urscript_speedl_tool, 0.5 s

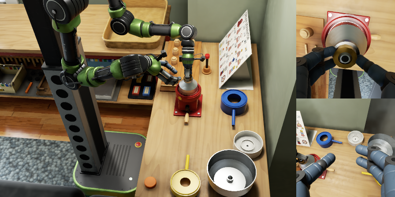R 28 977 1072, 76 64 8, 11 0 -99, 34, tips 0 -26 145, 12 25 147, -12 25 147. L 100 1225 1334, 0 100 2, -12 2 -99, 30, tips 0 24 144, 12 -24 147, -12 -23 146. Base. Camera 2190, -6 72 70, 100 9 0

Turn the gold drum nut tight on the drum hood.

speedl(in_tool([0.000, 0.000, -0.001, 0.00, 0.00, 0.00]), a=5) # right
rq_move(185) # right
set_thumb([0.000, 0.000, 0.000]) # right
set_index([0.000, 0.000, 0.000]) # right
set_middle([0.000, 0.000, 0.000]) # right
speedl(in_tool([-0.001, 0.000, 0.000, 0.00, 0.01, 0.50]), a=5) # left
rq_move(224) # left
set_thumb([0.000, 0.000, 0.000]) # left
set_index([0.000, 0.002, -0.001]) # left
set_middle([0.000, 0.000, 0.000]) # left
set_base([0.000, 0.000, 0.000])
